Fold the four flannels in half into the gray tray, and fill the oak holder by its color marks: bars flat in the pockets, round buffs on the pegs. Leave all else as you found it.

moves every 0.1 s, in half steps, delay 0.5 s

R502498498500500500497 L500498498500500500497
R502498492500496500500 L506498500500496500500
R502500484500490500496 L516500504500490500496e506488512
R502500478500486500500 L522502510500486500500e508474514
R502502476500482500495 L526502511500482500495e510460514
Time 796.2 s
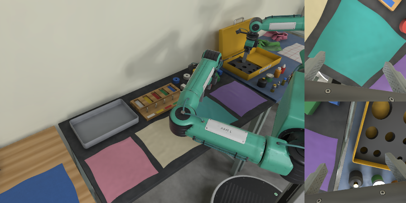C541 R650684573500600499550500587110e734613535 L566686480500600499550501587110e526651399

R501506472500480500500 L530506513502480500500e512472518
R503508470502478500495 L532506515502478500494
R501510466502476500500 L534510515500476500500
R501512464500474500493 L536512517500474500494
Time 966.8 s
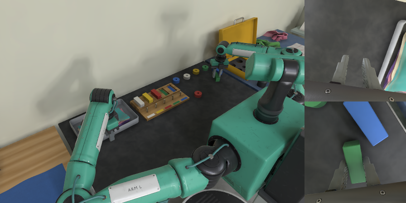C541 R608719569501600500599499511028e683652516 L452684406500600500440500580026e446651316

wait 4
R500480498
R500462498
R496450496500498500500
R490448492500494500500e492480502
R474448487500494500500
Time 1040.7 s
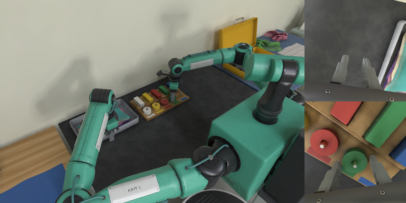C541 R528712509499600500514500599054e621648523 L451684406500600500440500580026e446651316

R513480550500516500500
R513484552500518500500
R513488554500520500500e506490500
R513490556500522500500
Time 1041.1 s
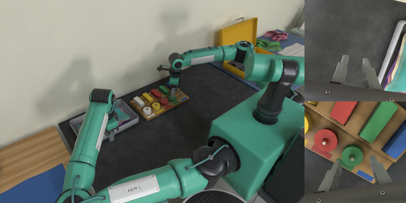C541 R529706512500600500521500598054e622645523 L451684406500600500440500580026e446651316

R513492558500522500500
R513494558500522500503
R513498558500524500500
R513500558500524500500
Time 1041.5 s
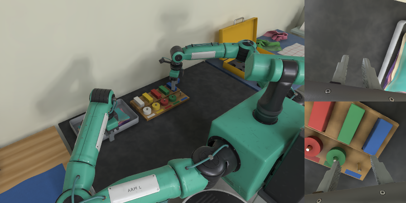C541 R531702524500600500534500594057e625643524 L451684406500600500440500580026e446651316

R513502556500522500500
R513504554502522500500
R513508550502522500500
R513510546500522500503
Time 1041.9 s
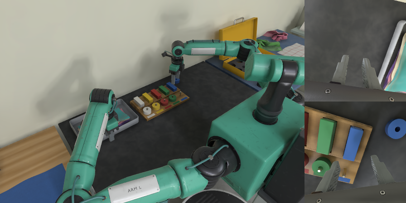C541 R534701537500600500550500587060e626643524 L451684406500600500440500580026e446651316

R511514540500520500500
R509518534500520500500e492506498
R507522528502518500500
R507522526502516500500
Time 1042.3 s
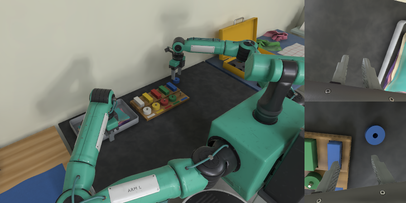C541 R536703549501600500564500577060e626645524 L451684406500600500440500580026e446651316

R506524522500514500500
R506522516500510502500
R504514508500506502500
hold
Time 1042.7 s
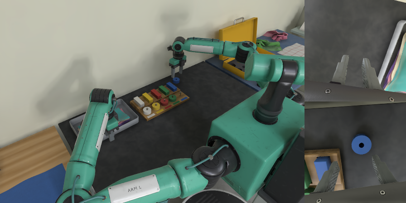C541 R538707557501600500575500566063e625646524 L451684406500600500440500580026e446651315

hold
hold
hold
R502502500
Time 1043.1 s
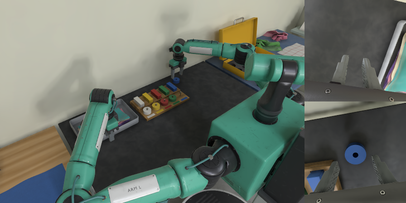C541 R538712560500600499580500560063e625649524 L451684406500600500440500580026e446651315

R502508500
R502516500
R502520500
R502526500
R502526500502500500500
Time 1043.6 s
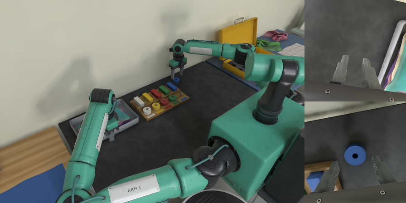C541 R538712560500600500580500560063e625649524 L451684406500600500440500580026e446651315

R502524500
R502520500
hold
R502502500
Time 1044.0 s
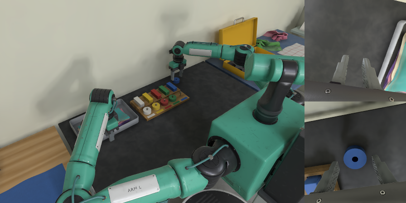C541 R538717560500600500580500560063e624652524 L451684406500600500440500580026e446651315

R502498498500500500497
hold
R502498500500500502497
hold
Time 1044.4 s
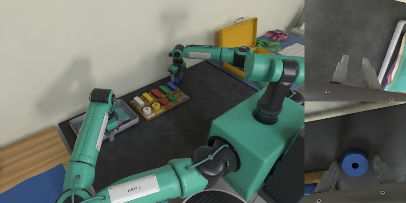C541 R538721561501600500580499560063e624654524 L451684406500600500440500580026e446651315

R504498500500500500497
hold
R502498498500500500497
hold
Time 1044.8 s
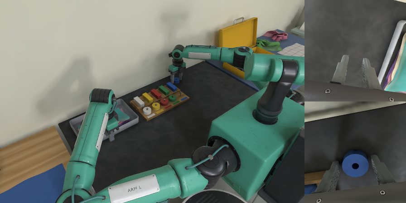C541 R538721561500600500580500560057e624654524 L451684406500600500440500580026e446651315

R502498498500500500497
hold
R502498500500500500497
hold
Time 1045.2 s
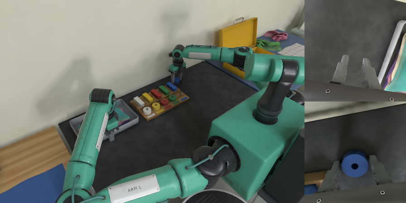C541 R538721561500600500580500560051e624654524 L451684406500600500440500580026e446651315

R502498500500500500497
hold
hold
hold
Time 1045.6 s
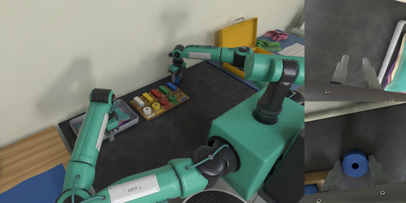C541 R538721561501600500580499560045e624654524 L451684406500600500440500580026e446651315

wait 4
R502488498e496490498
R504476498
R504470498
R502470498
R502466496500496500500
R502462492500490500500
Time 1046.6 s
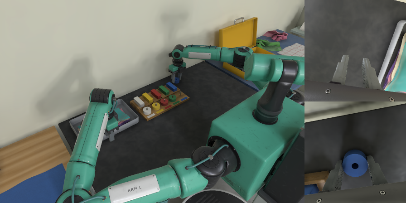C541 R538721561501600500580499560043e624653524 L451684406500600500440500580026e446650315

R504458484500486500500
R504456478500484500500
R505460472500484502500
R505468466500482500500
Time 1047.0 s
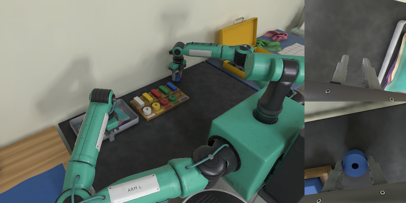C541 R538715560501600500580499560043e624650524 L451684406500600500440500580026e446650315

R505478462500480500500e506484500
R503484458500478500500
R507488452500478500500
R507490448498478500500
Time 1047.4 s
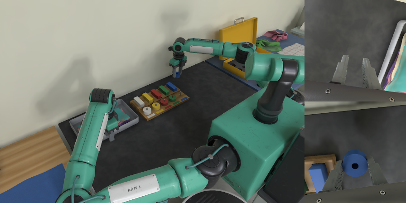C541 R538706557500600500573499569043e627646524 L451684406500600500440500580026e446650315

R507494448498476500500
R505498448500476500500
R505500450500478500500
R505502452500478500500
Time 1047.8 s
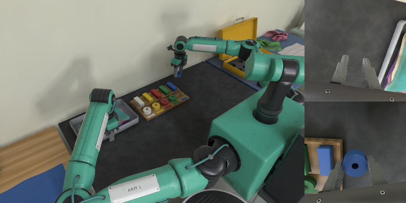C541 R539702548500600501561499579043e630643524 L451684406500600500440500580026e446650315

R505506454498478500500e504498500
R505508458498478500500
R505508462500480500500
R505508462500482500500
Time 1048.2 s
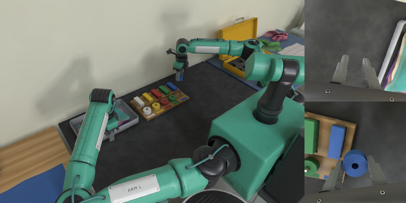C541 R540701537500600501546499589043e633643525 L451684406500600500440500580026e446650315

R505510466500482500500
R505510472500484500500
R504512476498486500500
R504510478498488500500
